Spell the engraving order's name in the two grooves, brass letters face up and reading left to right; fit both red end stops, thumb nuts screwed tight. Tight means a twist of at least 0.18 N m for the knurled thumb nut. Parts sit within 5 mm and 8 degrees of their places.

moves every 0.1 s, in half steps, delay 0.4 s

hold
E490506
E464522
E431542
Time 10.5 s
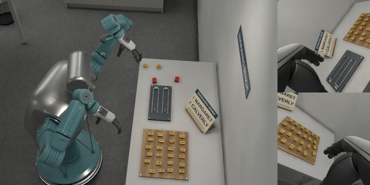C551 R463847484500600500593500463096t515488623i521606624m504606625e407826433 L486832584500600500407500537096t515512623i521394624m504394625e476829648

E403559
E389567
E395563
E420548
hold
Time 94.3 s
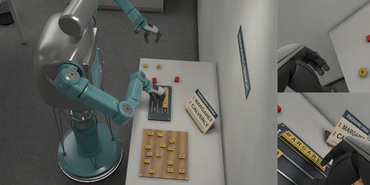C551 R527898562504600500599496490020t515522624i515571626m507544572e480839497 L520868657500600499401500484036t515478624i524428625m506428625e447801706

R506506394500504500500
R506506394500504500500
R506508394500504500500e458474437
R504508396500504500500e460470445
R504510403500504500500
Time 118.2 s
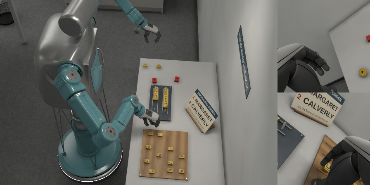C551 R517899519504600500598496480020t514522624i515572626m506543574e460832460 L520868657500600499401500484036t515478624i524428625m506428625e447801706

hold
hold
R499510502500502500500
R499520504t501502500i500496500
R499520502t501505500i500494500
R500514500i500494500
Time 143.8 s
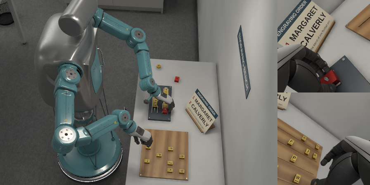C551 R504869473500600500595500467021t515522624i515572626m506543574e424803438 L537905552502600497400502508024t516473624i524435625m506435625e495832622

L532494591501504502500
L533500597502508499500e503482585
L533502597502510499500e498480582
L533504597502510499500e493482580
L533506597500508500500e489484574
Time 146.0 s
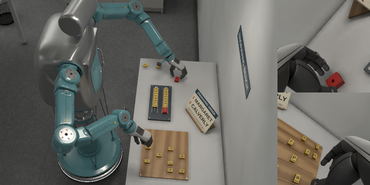C551 R504869473500600500595500467021t515522624i515572626m506543574e424803438 L559904616502600499403502526036t516479624i524428625m506428625e491820669

hold
L498512501500498500500
L498522499500496500500t500497500i500502500m500502500
L499522498t500495500i500504500m500505500
L502514499i500504500
L500510500t499496500i500504500m500505500
Lt499497500i500504500m500505500
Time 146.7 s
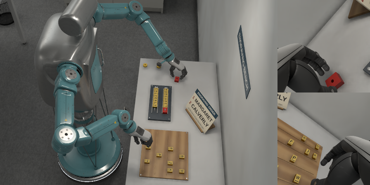C551 R504869473500600500595500467021t515522624i515572626m506543574e424803438 L559904615502600499403502525036t516479624i524428625m506428625e491820668

Lt500497500i500504500m500505500
Lt500501500i500505500m500499500
Lt500498500i500501500m500501500
Lt501491498i500502499m500504498
Lt502484496i499505498m500507497
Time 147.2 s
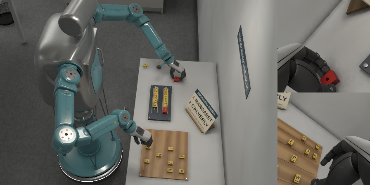C551 R504869473500600500595500467021t515522624i515572626m506543574e424803438 L559908615501600500403502524024t515473624i524434625m506435625e491823667

Lt501484496i499506498m500507497
L500488500i499508498m500508498e504488501
L499468498t501485496e505476509
L488456481500498500500e505476509
L469456451i499507498m499508497
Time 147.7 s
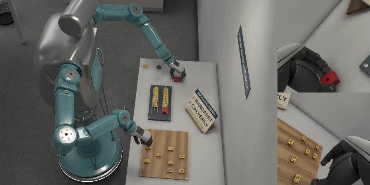C551 R504869473500600500595500467021t515522624i515572626m506543574e424803438 L559908615502600500403502524022t515472624i524435625m506436625e491823667

L454466424500496500500
L448482411500494500500
L445492406500494500500e516516456
L445496406500494500500e519516444
L443496407501492502500e517520438
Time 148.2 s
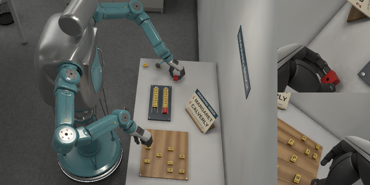C551 R504869473500600500595500467021t515522624i515572626m506543574e424803438 L555899608502600499403502523021t515472624i524436625m506436626e492819667

L443496407501492502500e515522433
L445496406500494500500e512522428
L443498407500494500500e507522420
L443498408500494500500e502520418
L446496410500494500500e497520415
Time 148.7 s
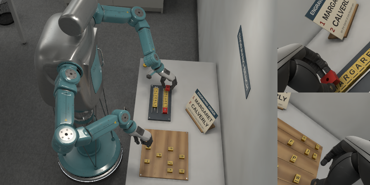C551 R504869473500600500595500467021t515522624i515572626m506543574e424803438 L540897583501600500401502516021t515472624i524436625m506436626e497824652

L454498422500496500500e494518425
L466502441500498500500e493514442
L478504463e495508462
hold
hold
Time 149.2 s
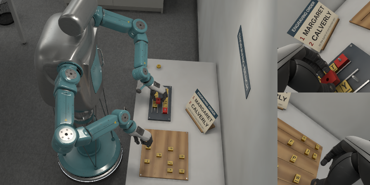C551 R504869473500600500595500467021t515522624i515572626m506543574e424803438 L525896558502600500401502511021t515472624i524436625m506436626e497830631

L501500502
hold
hold
hold
hold
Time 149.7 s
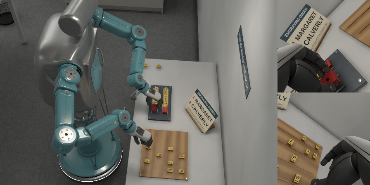C551 R504869473500600500595500467021t515522624i515572626m506543574e424803438 L521897552502600500401502510021t515472624i524436625m506436626e496831626

L501500502
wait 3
L502502501
L505506503498500501500
L506510505
L507512504
L504514499
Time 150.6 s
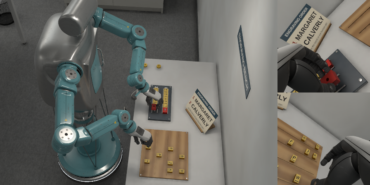C551 R504869473500600500595500467021t515522624i515572626m506543574e424803438 L521897552502600500401502510021t515472624i524436625m506436626e496831627

L499514496
L497514497
L498516499
L500518500
L500520500
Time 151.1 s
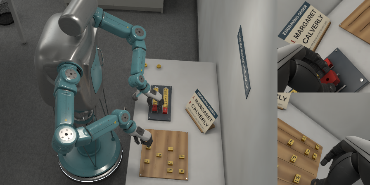C551 R504869473500600500595500467021t515522624i515572626m506543574e424803438 L522900553501600499401501510021t515472624i524436625m506436625e496832627

L500516500
L500510500
hold
hold
hold
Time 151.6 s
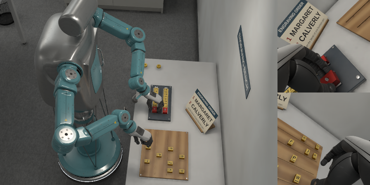C551 R504869473500600500595500467021t515522624i515572626m506543574e424803438 L522904553501600499401502510021t515472624i524436625m506436625e494835626

L498498501t501492498i499504499m500504498
Lt500501500i500501500m500501500
L500498500i500499500m500499500
L500494500t500502500i500498500m500499500
L499476502t500502500i500498500m500498500
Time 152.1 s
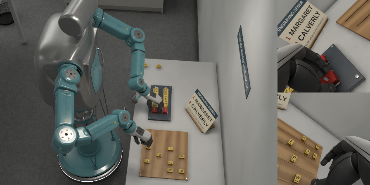C551 R504869473500600500595500467021t515522624i515572626m506543574e424803438 L522905553501600499401502510022t515472624i524435625m506436625e494835626

L498456513t500503500i500497500m500497500e514476519
L495462545t500504500i500495500m500493500e515474550
L491480580m500495500e510482581
L486494600i500497500e500488596
L486500607e491488601
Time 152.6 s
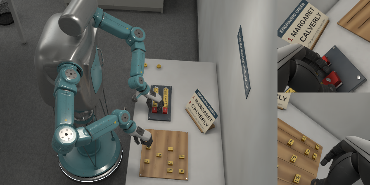C551 R504869473500600500595500467021t515522624i515572626m506543574e424803438 L522900554501600499401502510028t515475624i524433626m506433626e496832628

L486504605e484486599
L486504605e477484597
L487504604e470482595
L488504606e461480593
L487504604e456476590
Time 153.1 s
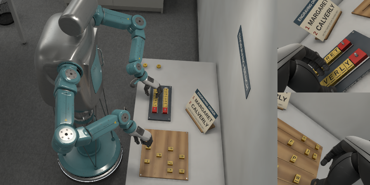C551 R504869473500600500595500467021t515522624i515572626m506543574e424803438 L519898579502600499401502510035t515478624i524428626m506428626e495828653

L486504605502498501500e449474586
L486504605e442472584
L486504605501500502500e436468580
L487504604e431466575
L487504604e426466566
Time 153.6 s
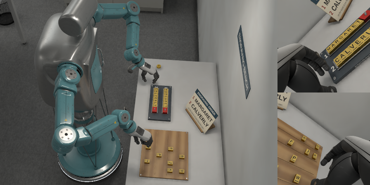C551 R504869473500600500595500467021t515522624i515572626m506543574e424803438 L515898604502600499401502510035t515478624i524428626m506428626e487824674

L487506602e426466558
L487510596
L490520570
L494526542502498501500
L499518517
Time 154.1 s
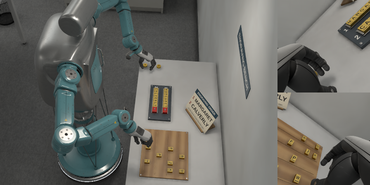C551 R504869473500600500595500467021t515522624i515572626m506543574e424803438 L511900635501600499400501510035t515478624i524428626m506428626e465813697

L501506504
hold
hold
hold
L501512498
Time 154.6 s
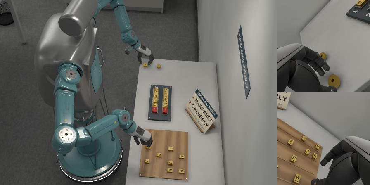C551 R504869473500600500595500467021t515522624i515572626m506543574e424803438 L510904646500600500400500509035t515478624i524428626m506428626e458812701

L501524498t500497500i500503500m500504500
L501526498t500495500i500506500m500506500
L499518498t500495500m500506500
L500510500t500495500i500506500m500506500
L500504500t500496500i500506500m500506500
L500502500t500501500i500506500m500506499
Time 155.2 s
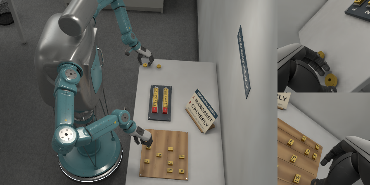C551 R504869473500600500595500467021t515522624i515572626m506543574e424803438 L510907646500600500400500509032t515477624i524429626m506430626e460814700

Lt500497499i499502499m500502498
Lt501491498i499502499m500503498
Lt502485496i499503498m500504498
L500498500t501485496i499505498m500505498
L499480498i499506498m500507498
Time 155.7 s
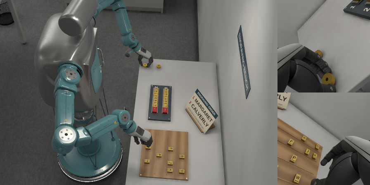C551 R504869473500600500595500467021t515522624i515572626m506543574e424803438 L510909645500600500400500509022t515474625i524437626m506437626e461815699

L502460491t501488497i499507498
L506454463500496500500
L510460428500490500500e548506473
L513474404500484500500e576526448
L515488397500478500500e587540428
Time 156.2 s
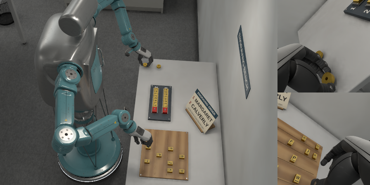C551 R504869473500600500595500467021t515522624i515572626m506543574e424803438 L510905645500600500400500509020t515471624i524436625m506437626e460813700

L512496394500474500500e585548414
L514496393500472500500e579548401
L514498395500470500500e570548391
L514496395500468500500e558546387
L514496393500468500500e546542382
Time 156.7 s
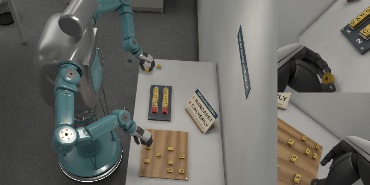C551 R504869473500600500595500467021t515522624i515572626m506543574e424803438 L513899621500600500400500492020t515472624i524437625m507437626e478821685

L512496394500470500500e534536377
L512496394499470498500e523530376
L514496393499470498500e513526375
L514496393500472500500e502520374
L513496396500474500500e494512375
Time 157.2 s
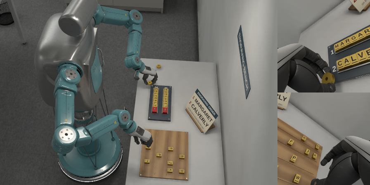C551 R504869473500600500595500467021t515522624i515572626m506543574e424803438 L517898592500600500407500464020t515472624i524437625m507437626e492832655

L513496398499476498500e486504377
L512498402499478498500e479496381
L510500422500486500500
L507502446
L505502474
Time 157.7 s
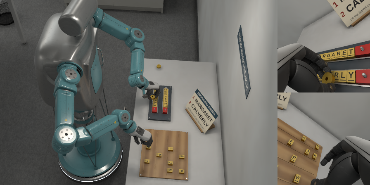C551 R504869473500600500595500467021t515522624i515572626m506543574e424803438 L520897564500600500419500441020t515472624i524437625m507437626e492837621

L502500491
L502500499
hold
L501500502499500498500
L502504506t500487497i499506499
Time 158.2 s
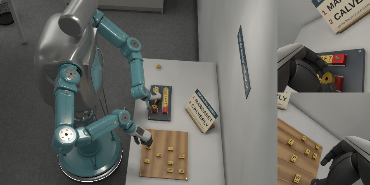C551 R504869473500600500595500467021t515522624i515572626m506543574e424803438 L522897551500600500423500436020t515472624i524437625m507437626e488835605

L503510510
L503512510
L502512508
L501512504
L500514500
hold
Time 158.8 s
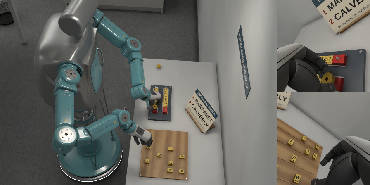C551 R504869473500600500595500467021t515522624i515572626m506543574e424803438 L522899553500600500423500436020t515472624i524437626m507437626e488836607

hold
L502504501501540502500
L501506502501580502500e517516578
L501504502500596500500
L501504502500598500500
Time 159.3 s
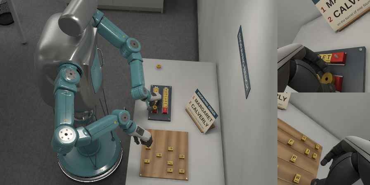C551 R504869473500600500595500467021t515522624i515572626m506543574e424803438 L522901553501600500423500436020t515472624i524437626m506438625e488837607

L501504502500598500500
L501504502500598500500
L501504502500598500500
L501504502500598500500e522452554
L501504502501598502500
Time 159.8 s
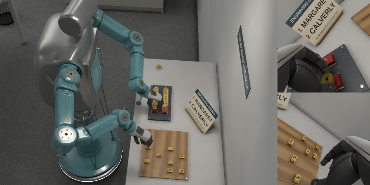C551 R504869473500600500595500467021t515522624i515572626m506543574e424803438 L522901553500600500400500504020t515472624i524437626m506438625e494836628

L499504502501592502500t499490498i499504499m500504499
L501502504498558501500t500497499i500501499m500501499
L502502501t500501500i500499500m500500499
L502500499t500502500m500499500
L503500495t499502500i500499500m500498500e503490489
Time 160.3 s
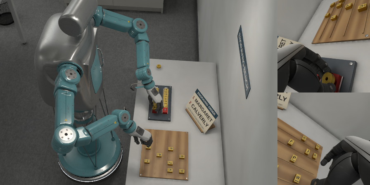C551 R504869473500600500595500467021t515522624i515572626m506543574e424803438 L522901553500600501434500575020t515472624i524437626m506438625e498826639

L507498488t500502500i500498500m500497500e503490482
L509498483t500505500i500493500m500493500
L517500487t500505499i500493500m500493500
L522500491
L524500491t498497499
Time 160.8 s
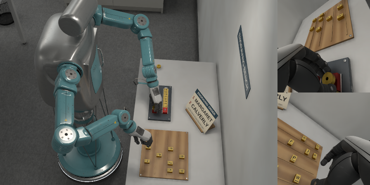C551 R504869473500600500595500467021t515522624i515572626m506543574e424803438 L523901552500600500455500589026t516476625i524435626m506436625e501820637

L521498485t498494499m500499500
L515498479t499492500
L505498474t501490500
L492498473t503490500
L484498474t505490500
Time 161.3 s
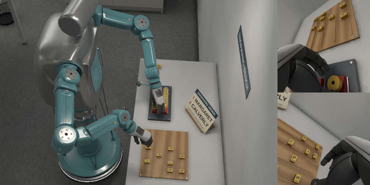C551 R504869473500600500595500467021t515522624i515572626m506543574e424803438 L527901550500600500455500589044t516487624i524428626m506428625e501819634

L475500480t508493500
L468502491t510496500
L470502503t510502501
L476504516t508507501
L486504523t505510502
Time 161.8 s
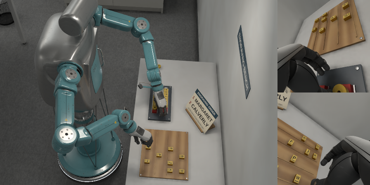C551 R505869473500600500595500467021t515522624i515572626m506543574e424803438 L528901545501600500455500589033t508475623i524428626m507428625e501819629

L495504526t501512502
L506504525t497513502e503490518
L514502525t494512501e504488513
L524500516
L527500506t492504500
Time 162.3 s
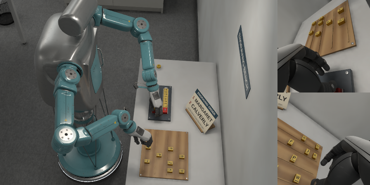C551 R504869473500600500595500467021t515522624i515572626m506543574e424803438 L522901546500600499455501589029t523472623i524428626m507428625e500821633

L525500494t492499499
L521500485t494496499
L511500480t496494499
L503498476t499492500
L493500477t502492500
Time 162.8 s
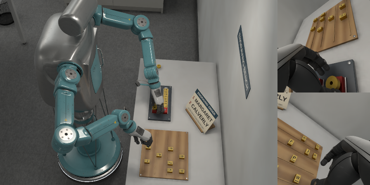C551 R504869473500600500595500467021t515522624i515572626m506543574e424803438 L526901550500600500454500589046t517488625i524428626m507428625e501818634

L485500477t505491500
L476500482t508492500
L468502491t511494501
L467502502t513499501
L473504514t513506502
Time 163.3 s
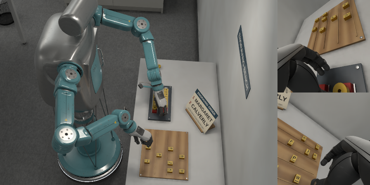C551 R505869473500600500595500467021t515522624i515572626m506543574e424803438 L529901546501600500455500589041t506483624i524428626m507428625e501819629

L485506526t508509502
L494504529t503512502
L504504528t499512502e503492518
L513504523t496512501
L513502515t494508501
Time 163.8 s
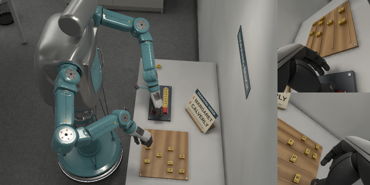C551 R504869473500600500595500467021t515522624i515572626m506543574e424803438 L523901544500600499455501589027t518469623i524428626m507428625e501820630

Lt493505500
L503500503t492500500
Lt493498499
L500500500t495496499
L511500501t496495499
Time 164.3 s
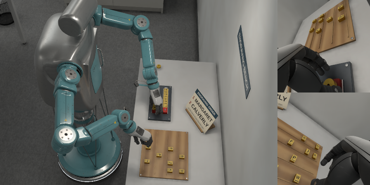C551 R504869473500600500595500467021t515522624i515572626m506543574e424803438 L524901550500600500455500589043t521486625i524428626m507428625e501819635

L521500500t498494500
L523500493t498493500
L519500486t499492500
L513500479t501492499
L503500476t503493499
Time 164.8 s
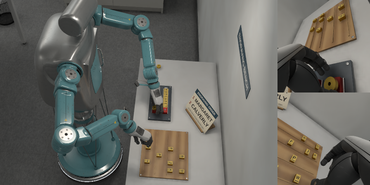C551 R504869473500600500595500467021t515522624i515572626m506543574e424803438 L525902550500600500455500589043t514486624i524428626m507428625e501818634

L493500475t505494499
L484498475t506495500
L476500482t508497500
L469502493t509500501
L470504505t509504501
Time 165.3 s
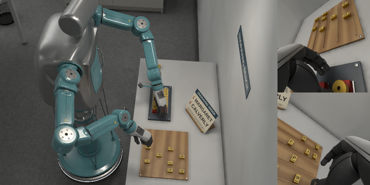C551 R504869473500600500595500467021t515522624i515572626m506543574e424803438 L529902547500600500455500589038t510480624i524428626m507428625e501818630

L478506517t506508502
L489504524t503510502
L496504528t500512502
L506504527t496512501
L514504525t494510501e503488511
